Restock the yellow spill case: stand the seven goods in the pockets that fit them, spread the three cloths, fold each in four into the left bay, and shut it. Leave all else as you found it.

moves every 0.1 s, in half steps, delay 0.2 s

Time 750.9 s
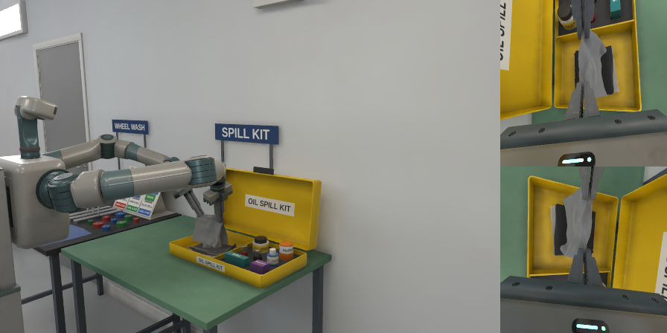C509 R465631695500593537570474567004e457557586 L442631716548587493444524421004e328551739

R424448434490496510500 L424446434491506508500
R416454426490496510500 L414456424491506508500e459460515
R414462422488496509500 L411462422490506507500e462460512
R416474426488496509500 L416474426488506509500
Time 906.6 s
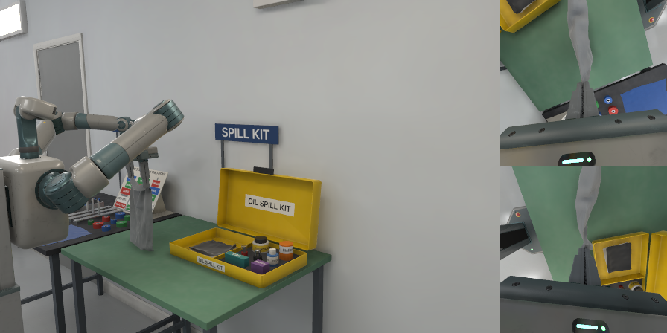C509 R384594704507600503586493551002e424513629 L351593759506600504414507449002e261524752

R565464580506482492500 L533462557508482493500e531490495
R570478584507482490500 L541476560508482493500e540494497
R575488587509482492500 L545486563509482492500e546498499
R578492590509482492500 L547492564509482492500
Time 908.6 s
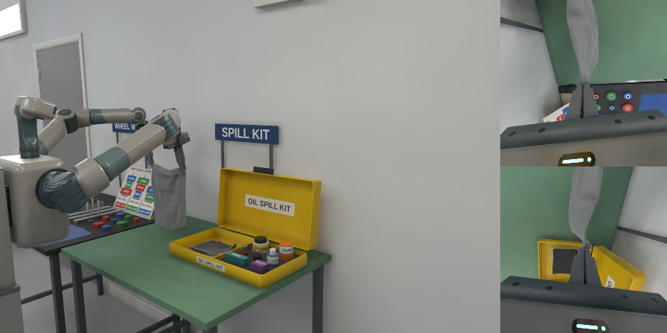C509 R418584745516597516565478572002e415526649 L369583789515597517435523427002e278522750

R499496494 L503496492
hold
hold
hold
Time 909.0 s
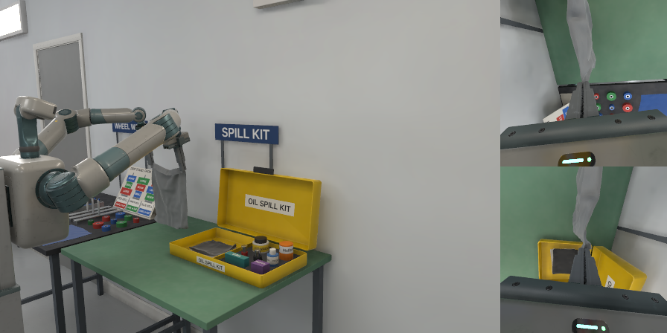C509 R418584745516597516565478572002e415526649 L370583789515597517435523427002e278522750

hold
hold
hold
hold
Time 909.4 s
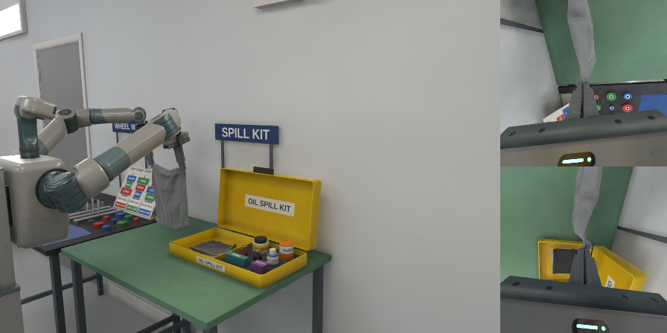C509 R418584745516597516565478572002e415526649 L370583788515597517435523427002e278522750

hold
hold
hold
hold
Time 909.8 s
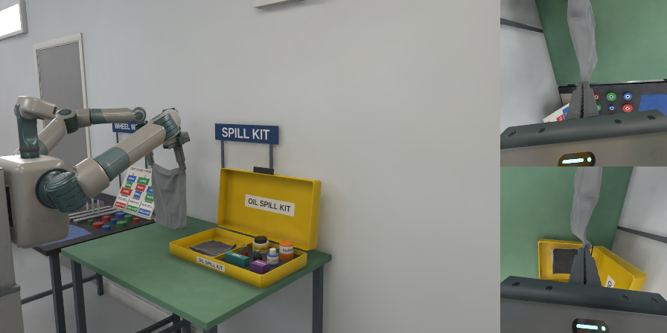C509 R418584745516597516565478572002e415526649 L370583788515597517435523427002e278522750

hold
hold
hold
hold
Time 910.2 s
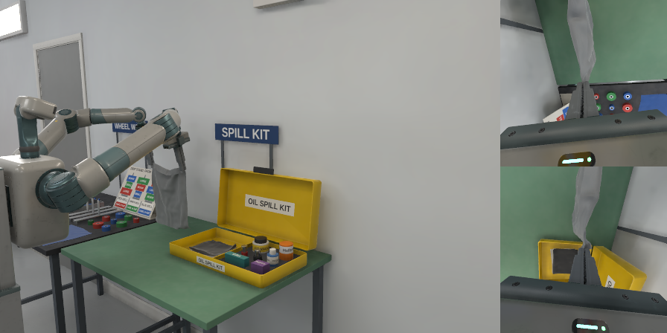C509 R418584745516597516565478572002e415526649 L370583788515597517435523427002e278522750

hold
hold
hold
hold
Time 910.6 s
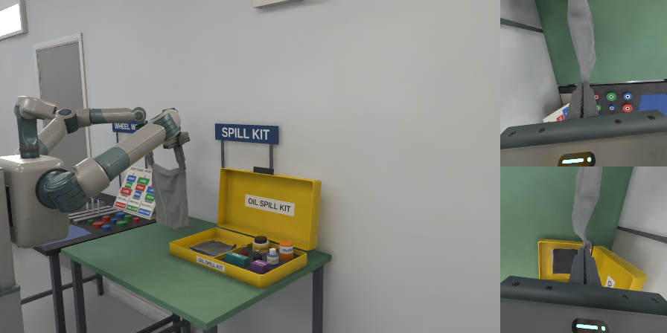C509 R418584745516597516565478572002e415526649 L370583788515597517435523427002e278522750

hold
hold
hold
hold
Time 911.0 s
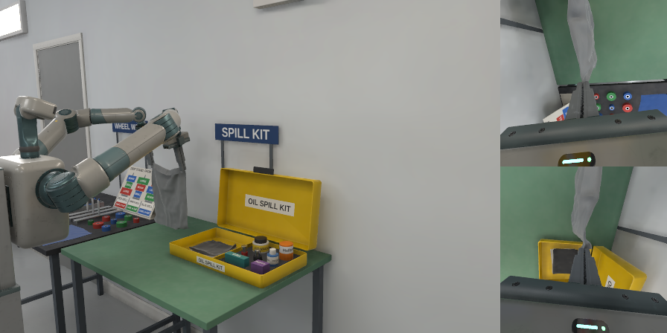C509 R418584745516597516565478572002e415526649 L370583788515597517435523427002e278522750

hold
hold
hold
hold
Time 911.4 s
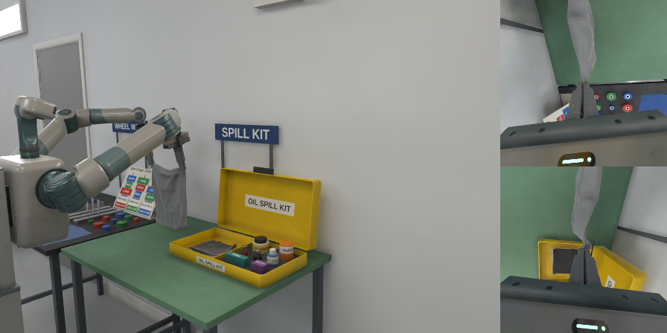C509 R418584745516597516565478572002e415526649 L370583788515597517435523427002e278522750

R502506497 L500506497
R502518497 L500516497
R504538498 L500536500
R502554497 L498552499
R492564484e518522496 L488562489e492526514
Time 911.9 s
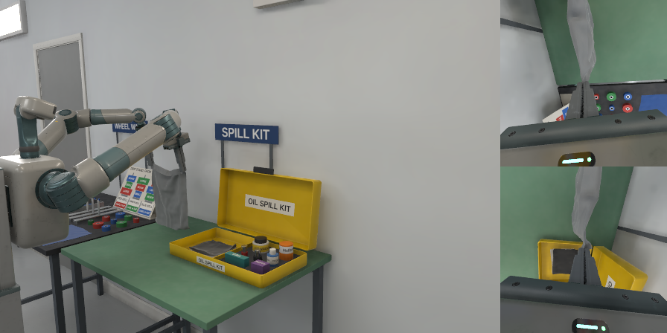C509 R418585745516597516565478572002e416526649 L370585789515597517435523427002e278523750

R481564469 L477566473500500500500e476520512
R462560450499500502500 L459560455e459514512
R450554436 L448554439497500500500e450512510
R442554430498500503500 L442554430
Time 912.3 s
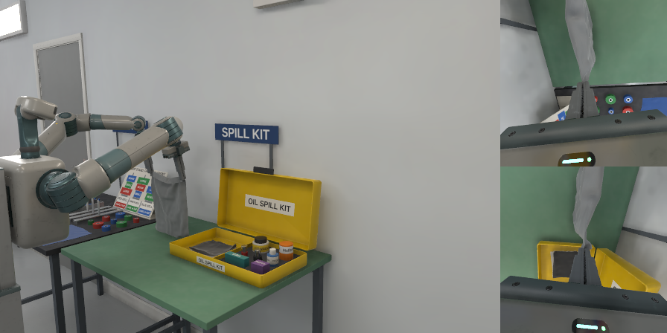C509 R417596743516597516565478572002e419529648 L368595787515597517435523427002e276526752

R441556429 L441556429496500502500
R444562431496500505500 L444562431495500504500
R444566434 L444566434e461518509
R446570435495500506500 L446570435495500504500
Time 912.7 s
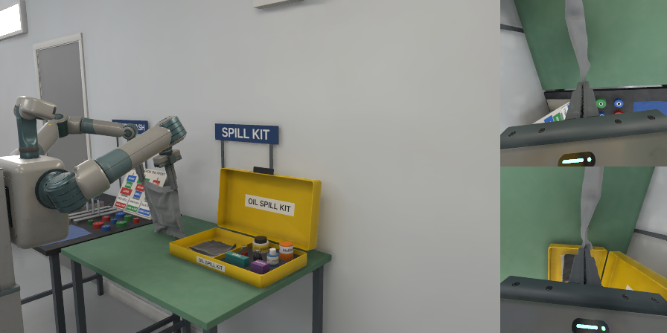C509 R408605733515598515565479573002e424528642 L358604777514598516435522427002e266527754

R446572435 L447570436495500504500
R449572435494500505500 L446572438494500505500
R449572438494500505500 L448574439494500505500
R449572438 L448574439494500505500e477546515
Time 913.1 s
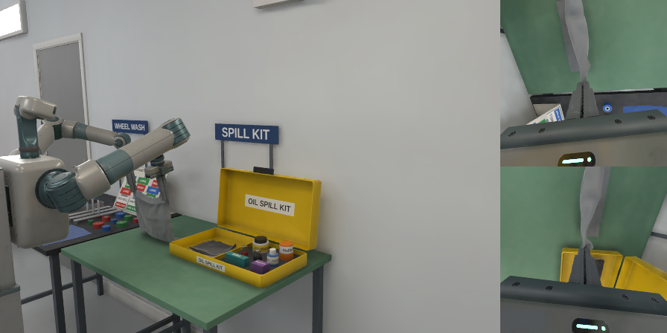C509 R399617723513598513566482573002e427530640 L349616767512598514435519427002e258530755

R448574439495498506500e507526508 L449574438e477552515
R449574438 L449572438495500504500e478550513
R449574438494500505500 L449572438495500504500
R449574438 L448572439494500505500
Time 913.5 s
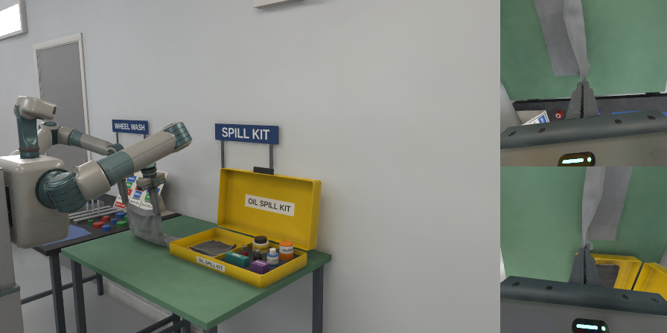C509 R390629713510599510566485573002e429534640 L341629757510599511434515426002e253537757

R449574438494500505500 L448574439494500505500e486552512
R449574438 L448574439495500506500e482562514
R448572439495500506500 L448574439495500506500
R449574438 L448574439495500504500
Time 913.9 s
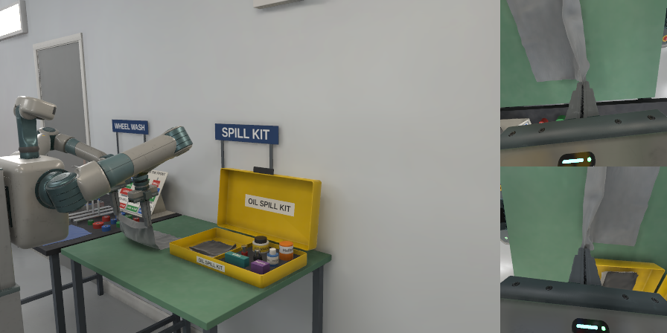C509 R382642703508599508567489574002e429538642 L332641748507599508434511426002e250544759

R448572439495500506500 L451572439495500504500
R451568442 L452568440495500504500
R456562445495500504500e492542524 L456560445495500504500e491550506
R461552452495500504500e492536521 L458552452495500504500e488554503
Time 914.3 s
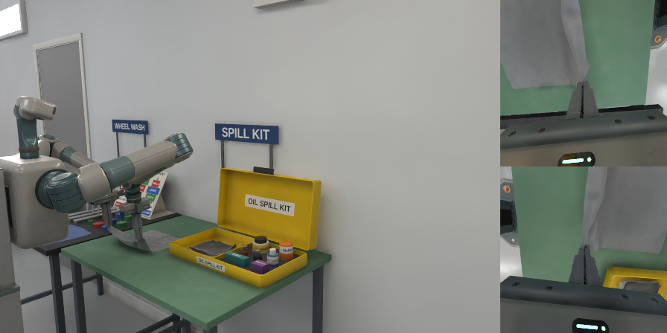C509 R373654694505600505567493574002e429545645 L324654738505600506433507426002e247553761

R465544457495500504500e491532518 L464544458495500504500e488550503
R465538460 L465538460
R467534461496500505500 L468534462498500503500
R468534459496498505500 L470534460498500503500
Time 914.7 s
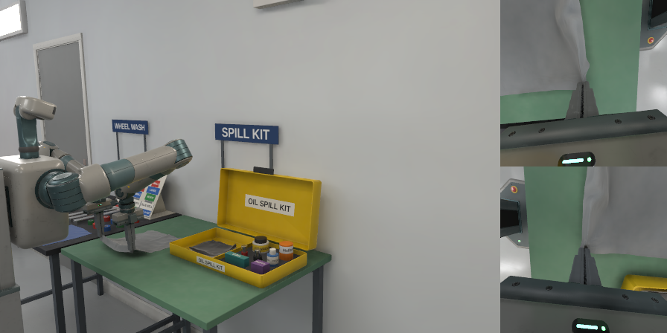C509 R367663687504600503567496574002e428551649 L317663731503600503433504426002e245561762

R470534460496498505500 L470534460496500505500
R473532465 L473530465
R476528472498500503500 L477526471496500502500
R484522481 L484522481
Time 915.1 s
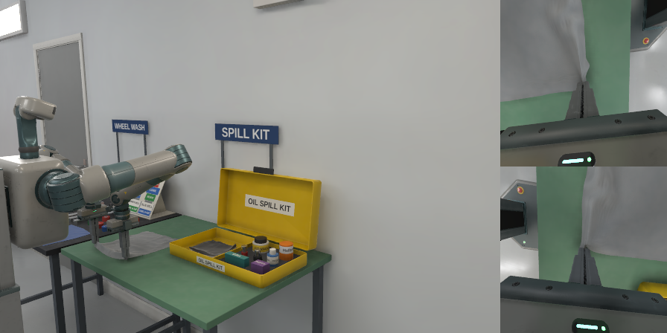C509 R362669681501600501567499574002e427556651 L312669725501600502433502426002e244566762

R489518487 L489518487
R496516492 L496516492
R499512494 L498512496
R501508496 L498508496
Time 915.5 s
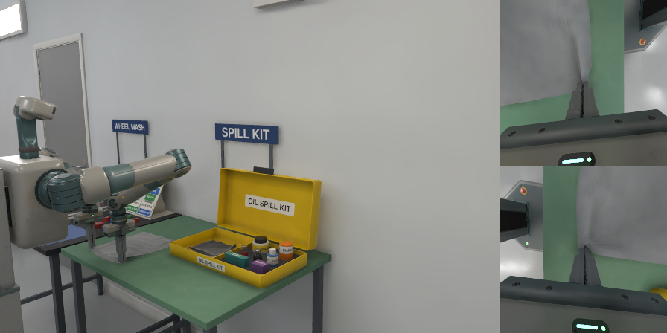C509 R359673678500600500567500574002e426561653 L309672722500600500433500426002e243570762

hold
hold
hold
R498506493498500499510 L496506495500500503510
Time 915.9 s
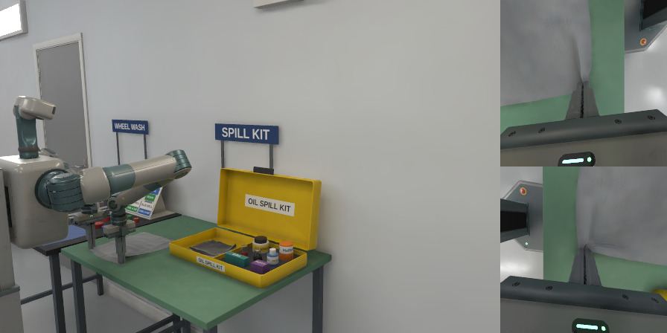C509 R359674678500600500567500574002e426562653 L309673722501600500433501426002e243570762

R496506492498500499514 L496506492500500503513e503514502
R494506488 L494504491
R494506488498500499507 L493502490500500500507
R492506487e495502506 L491502488
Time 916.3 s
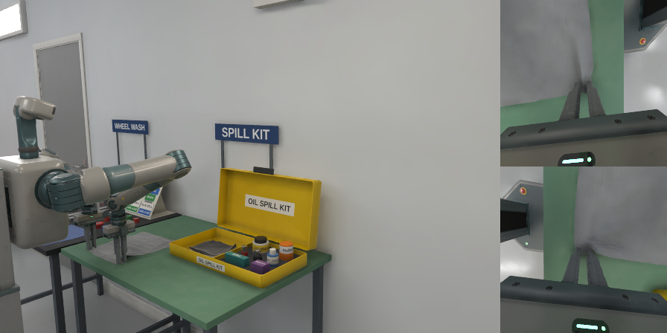C509 R358674677500600500567500574015e426562653 L309674722500600500433500426015e243571762

R492506487500500500508e492500507 L491502488500500500507
R492506487e496500505 L491502488
R492506487500500500508e498508503 L491502488500500500507
R492506487e496508505 L491502488
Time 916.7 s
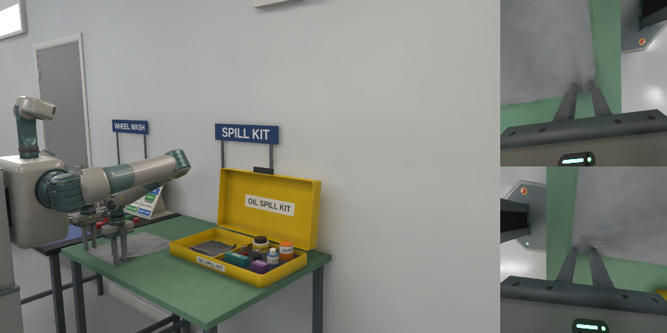C509 R357674676500600500567500574029e425562654 L308674721500600500433500426029e242572762

R492506487498500499506 L493502490500500500506
R494506488 L492502491
R494506488 L492502491
hold
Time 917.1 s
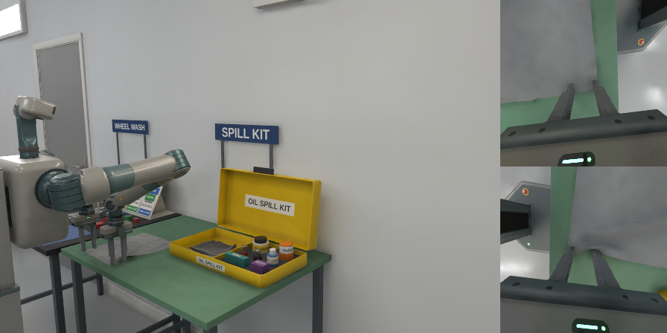C509 R356674675500600500567500574042e425562654 L307674719500600500433500426041e241573762

hold
hold
L498502496
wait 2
R501498496 L498494496
R501488496 L498484496
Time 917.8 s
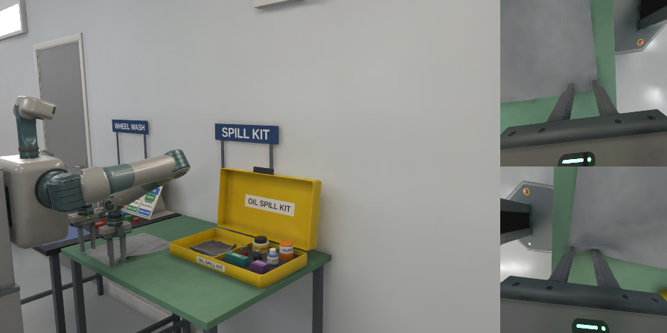C509 R355674674500600499567500574042e425562654 L306674718500600500433500426041e241573762

R500472497 L500470497
R501458498 L503456500
R505452504 L508452503
R512456514 L514454511
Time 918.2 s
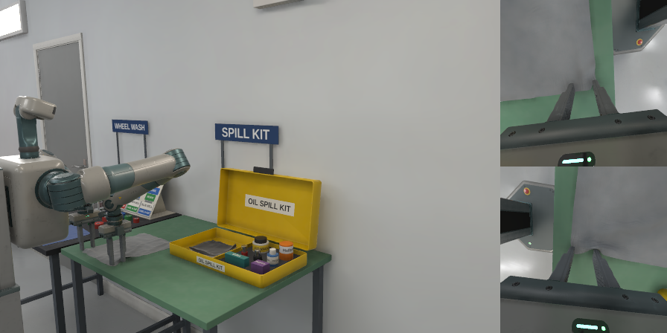C509 R355672674500600499567500574042e425561654 L306671718500600500433500426042e240572761

R526466532 L530464527
R539472551e514474481 L547472544
R555478568e515480479 L563478559
R562482578e516486482 L575480567e548474506
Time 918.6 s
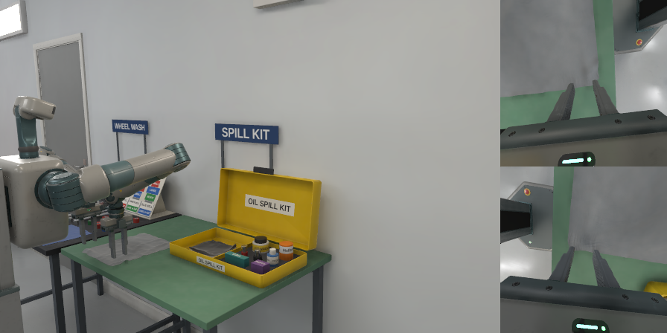C509 R358665677501600499567500574042e426555652 L309664721500600500433500426042e240568761

R566482583e515494483 L578482573
R566484583500500500497e510500490 L578482573
R560486577 L570482567
R550488564 L560484557
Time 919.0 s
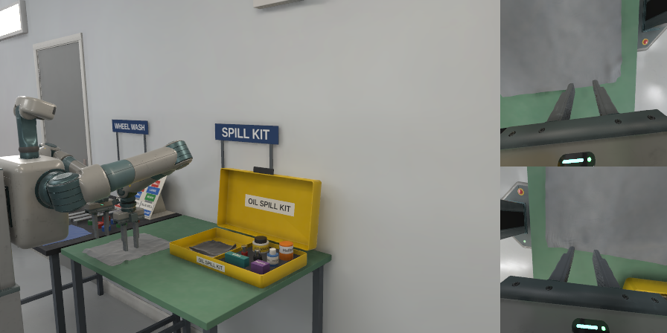C509 R368662690500600499567500574041e428552649 L320661732500600500433500426042e246564762

R536490546 L543488539
R523492529 L528492526
R514494515 L516496512
hold
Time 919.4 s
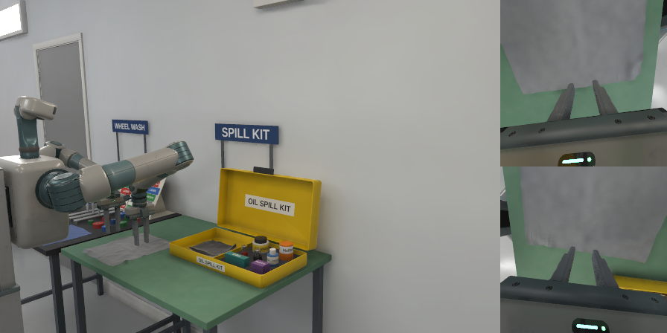C509 R376660701500600499567501574039e429553648 L330659742500600500433500426042e253562763

L503498500
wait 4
R500500497
L501498498
hold
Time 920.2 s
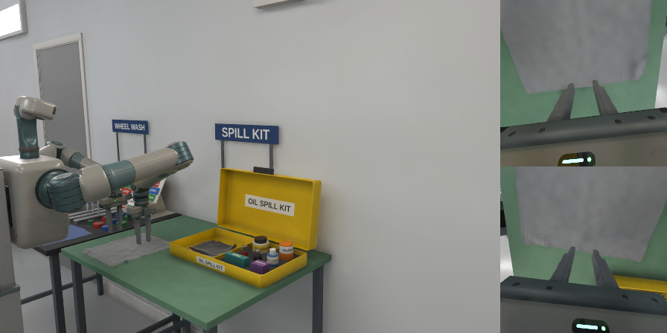C509 R377660702501600499567500574039e429553648 L332659743500600500433500426042e254562763

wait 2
R500504497 L498506499
R501514496 L497514498
R502528494 L494528501
R502540494 L494540501
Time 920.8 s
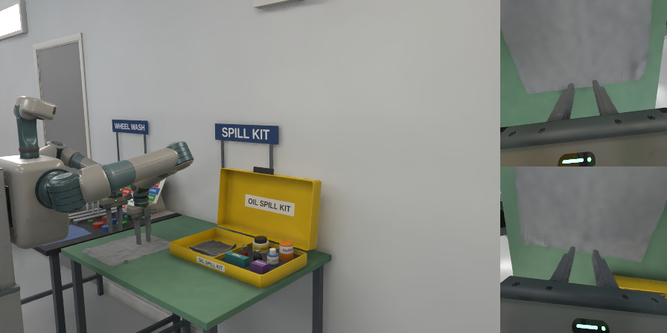C509 R377660702501600499567500574039e429553648 L332660743500600500433500426042e255562763

R503550492 L492548501
R503552492 L493550500e509524502
R503544492e502532504 L494542501
R502532494e498522506 L496532499
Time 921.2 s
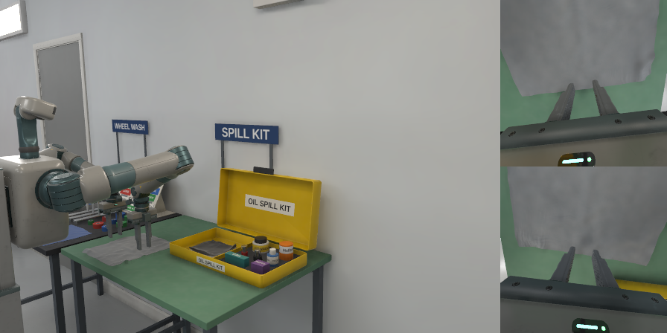C509 R377667701500600499567501574039e429557649 L331666744500600500433500426042e255565763

R501520496 L498522499
R500518497 L497518498
R500514497 L500514497
R500512497 L500510497
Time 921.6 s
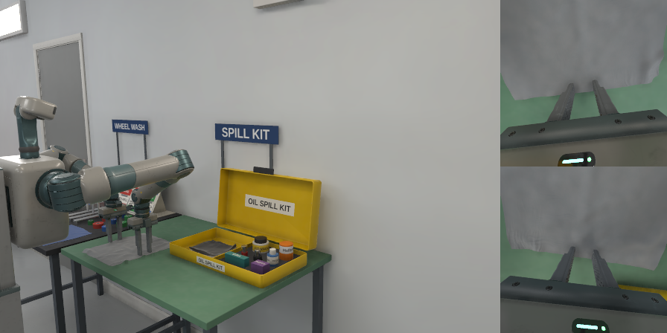C509 R378673701501600499567500574039e429561650 L330672744500600500433500426042e256567763

L500506497500500500497
hold
L501502498
hold
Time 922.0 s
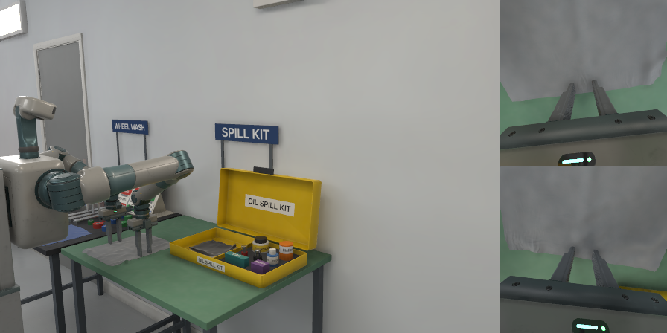C509 R378674701501600499567500574039e429562650 L330674744500600500433500426039e256568763

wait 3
R500508497500500500495 L500502497502500501495
hold
L500502497
L500502497500500500500
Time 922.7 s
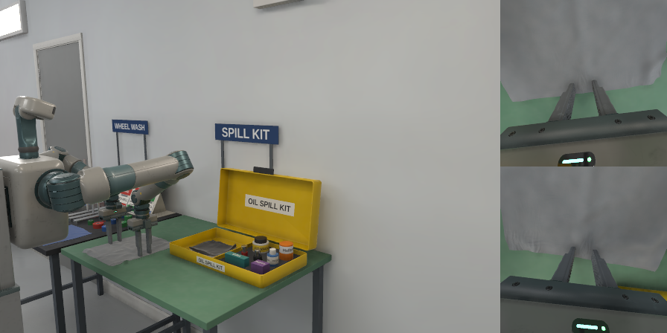C509 R378674701501600499567500574035e429562650 L330674744500600500433500426034e256569763

R501508496502500501494 L500502497500500500494
hold
R501508496500500500493 L500502497500500500494
hold
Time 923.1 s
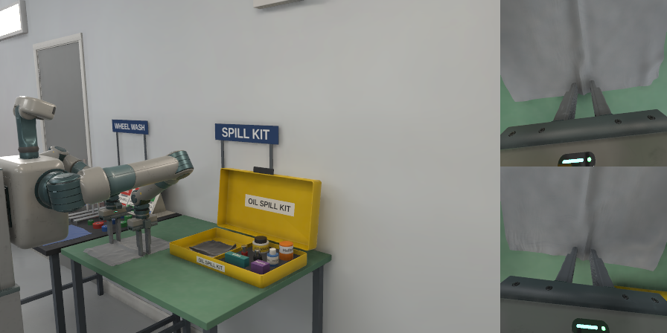C509 R378674701501600499567500574029e429562650 L330674744500600501433500426028e257568764

R501508496500500500494 L500502497500500500494
hold
R501508496500500500492 L501502498500500500492
R501508496500500500492 L501502498500500500492
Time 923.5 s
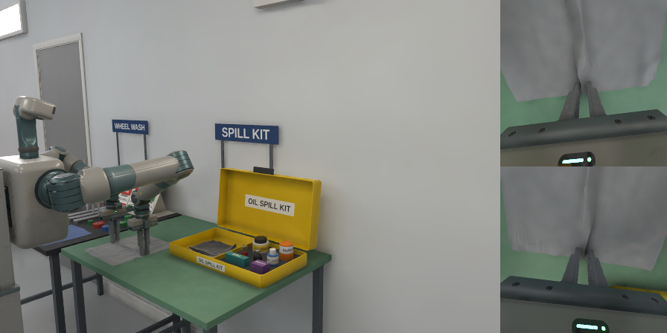C509 R378674701501600500567500574016e429562650 L330674744500600501433500426016e257569764

R501508496500500500495 L500502497500500500495
hold
hold
L500502497
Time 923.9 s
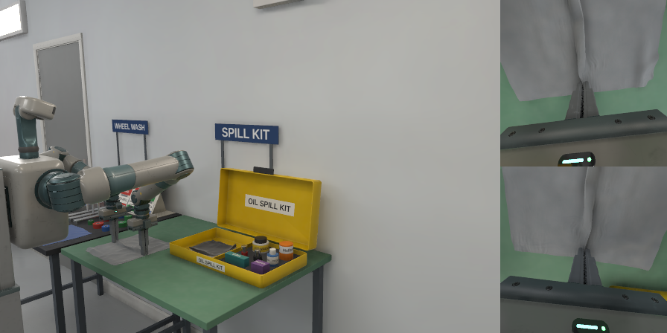C509 R378674701501600500567500574003e429562650 L330674744500600500433500426002e257569764

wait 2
R501500496 L500494497
R501488496 L500482497
R500466497 L500460497
R500442497 L501438496
R500422497 L499420494
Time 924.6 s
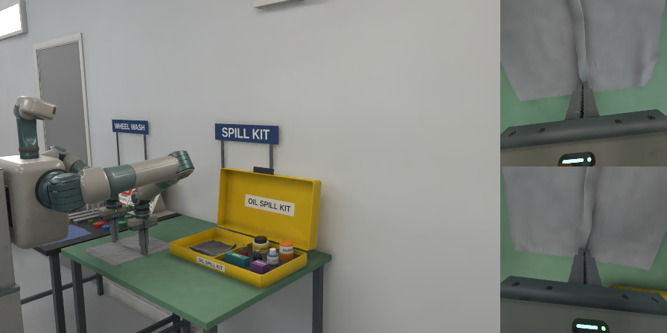C509 R378673701500600500567500574003e429562650 L330673744500600500433500426002e256568763

R500414497 L499414494
R500410497e501444486 L501410496
R498410499e498442486 L502410497
R498408499e496442485 L502408497
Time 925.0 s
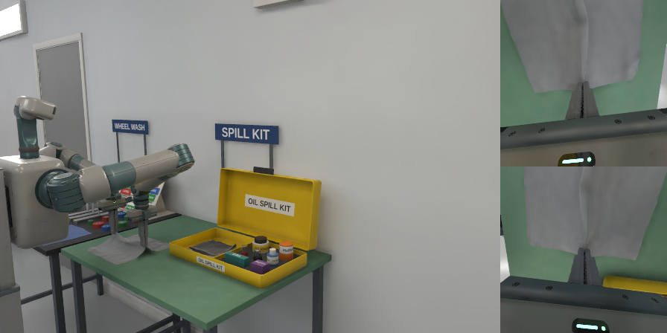C509 R378661701501600500567500574003e430555648 L330660744500600501433501426002e253563763

R500410497e497448483 L500410497
R497412498499502502500e497452483 L501412498500502500500
R494418498497504500500 L503416500500504500500
R486430499499510502500 L505430506499510502500
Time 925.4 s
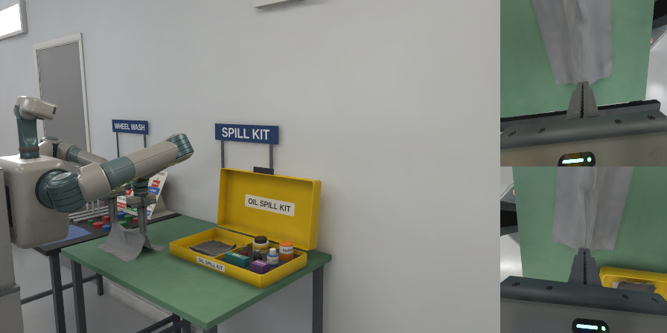C509 R377646701501600500567500574003e430545645 L330646744500600501433500426002e251556762

R476444499499518502500 L512444514498518503500
R463460500498526503500 L517460525499526504500
R454472498498534503500 L521470533498534506500
R448480499496538505500 L523478537499538504500e532490501
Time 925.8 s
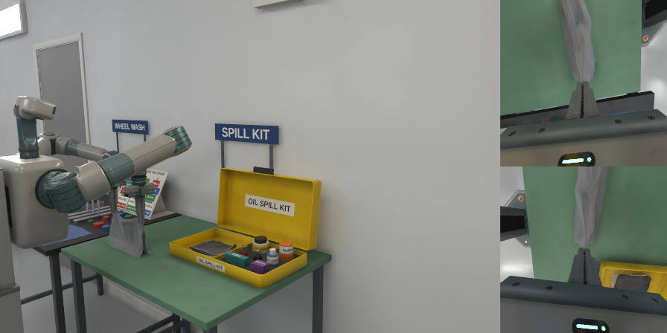C509 R375635702500600499572501570003e429538643 L331635746499600500428499430002e249550761

R447482501498542506500 L524480538499542504500
R444482501498542506500 L523482539499542504500
R444482501498542506500 L523482539499542504500
R444482501498542506500 L523482539498542506500
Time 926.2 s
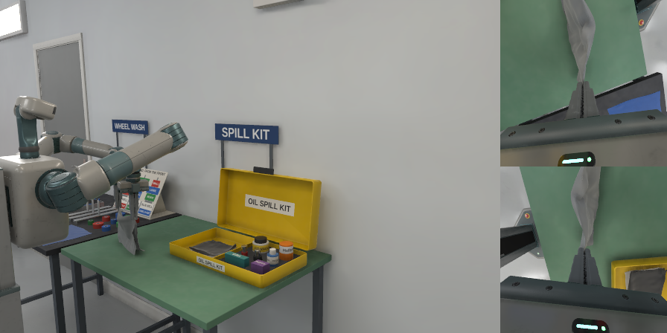C509 R366632702497600498585504553003e424535646 L335631752496600499415496447002e254548761

R444484501499542504500 L523482539498542506500
R446484502499542504500 L523482539498540506500
R444484501498540506500e466480520 L524482538499540504500
R444484506498540506500e464480518 L523484532499540504500
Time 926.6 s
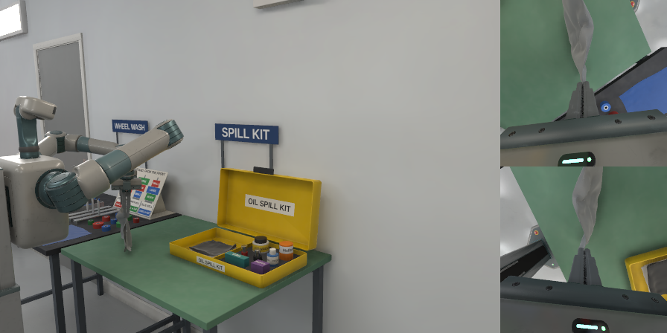C509 R357629703494600498595507531003e420532649 L339628759492600499405492469002e259548761

R442486507500542507500e463482520 L521486528499542504500e541496498
R441490513501542506500e462488522 L522490521501542506500e541496498
R439494515501542506500 L520492517501542506500e538498498
R439496519501542506500 L520494510502542504500e538500498
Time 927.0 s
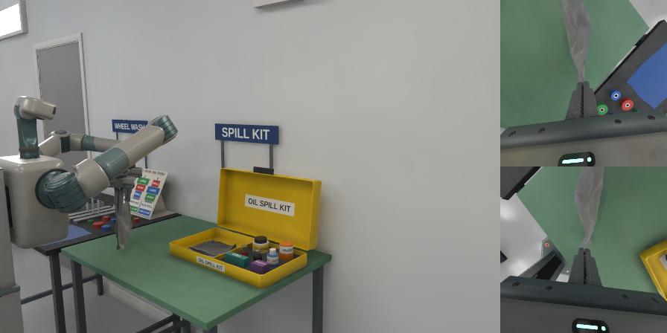C509 R348627704490600499599510508003e414528652 L343626765489599500401490492002e265548761

R438498524502542507500 L521498505502542504500e534498498
R437500525502542507500 L519500501504542505500e534500498
R435500527504540505500 L520500500504542505500
R435500527504540505500 L520498500502540507500
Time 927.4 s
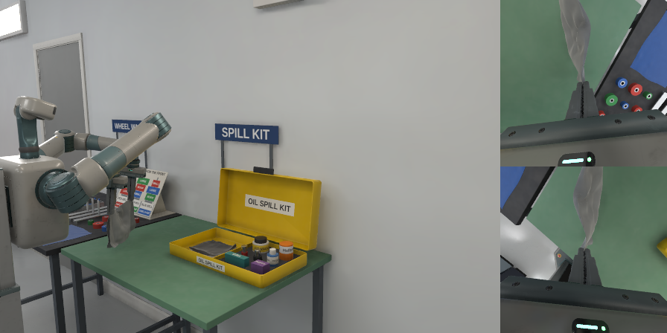C509 R338627708487599502598513484003e407525656 L346626767487599503402487515002e270547760

R435500527504540505500 L520500500501540506500
R437502528502542507500 L518500499501540506500
R437502528502542507500 L518500499502542504500
R437500528502542504500 L521500498504542505500
